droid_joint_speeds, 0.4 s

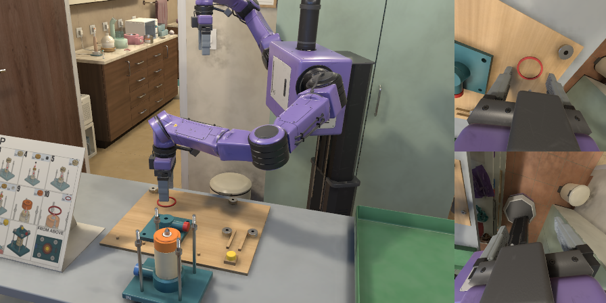R joints 160 56 57 116 89 126 -171, 360 -225 399, 0 0 -100, 0 -100 0, 94. L joints 69 44 101 94 -72 -106 69, 528 199 50, 0 0 -100, -21 -98 0, 70. Torso joints 794. Base. Camera 552 1303 676, -17 -90 -41, -98 18 3

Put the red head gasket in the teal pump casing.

[0.00, 0.00, 0.00, 0.00, 0.00, 0.00, 0.00, 0.00, -0.07, -0.03, -0.03, -0.06, -0.11, 0.12, -0.07, 0.25, 0.000, 0.000, 0.000, 0.000]
